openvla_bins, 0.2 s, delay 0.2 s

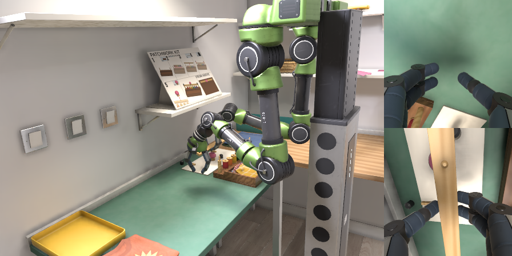R 99 100 1656, -13 90 41, 80 34 -49, 19, tips 0 -18 144, 12 18 146, -12 18 146. L 29 183 1376, 5 96 28, -96 -3 28, 27, tips 0 23 146, 12 -21 147, -12 -22 147. Base. Camera 670, -6 -96 -28

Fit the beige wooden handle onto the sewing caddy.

139 124 118 122 131 120 9 128 128 128 128 128 128 128 128 128 128 128 128 128 128 128 54 128 128 128 128 128 128 128 128 128 128 128 128
